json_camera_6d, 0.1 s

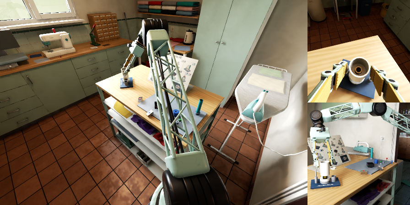R -255 -300 1149, -54 75 38, -35 -61 72, 72. Camera 642, 0 -77 -64
{"arm": {"position": [-0.255, -0.300, 1.149], "rotation": [-0.768, -0.257, -0.586, -0.345, -0.605, 0.717], "gripper": 0.072}}

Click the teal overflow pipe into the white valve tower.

{"arm": {"position": [-0.255, -0.308, 1.142], "rotation": [-0.768, -0.257, -0.586, -0.344, -0.605, 0.717], "gripper": 0.072}}
